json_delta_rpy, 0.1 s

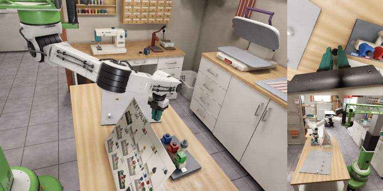R 808 -115 125, 0 0 -100, 56 -83 0, 18. Base. Camera 466 -865 769, 28 80 -53, 95 -29 7

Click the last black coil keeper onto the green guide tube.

{"arm": {"position": {"x": 4.7, "y": -23.4, "z": 0.7}, "rotation": {"roll": -0.1, "pitch": -0.1, "yaw": -2.4}, "grip": 0.00}}
